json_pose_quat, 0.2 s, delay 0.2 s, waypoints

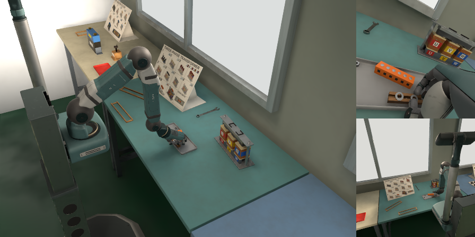R 510 -41 859, 14 22 -97, 89 -46 2, 3, tips 18 32 106, 18 58 108, 6 43 74. Base. Camera -128 -1201 1994, 39 71 -59, 87 -49 -1
{"arm": {"position": [0.510, -0.041, 0.859], "rotation": [0.060, -0.846, -0.517, -0.117], "gripper": 0.003, "thumb": [0.018, 0.032, 0.106], "index": [0.018, 0.058, 0.108], "middle": [0.006, 0.043, 0.074]}, "base": [0.000, 0.000, 0.000]}

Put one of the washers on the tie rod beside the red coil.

{"arm": {"position": [0.509, -0.041, 0.858], "rotation": [0.061, -0.846, -0.517, -0.116], "gripper": 0.000, "thumb": [0.018, 0.036, 0.105], "index": [0.018, 0.057, 0.107], "middle": [0.006, 0.043, 0.069]}}
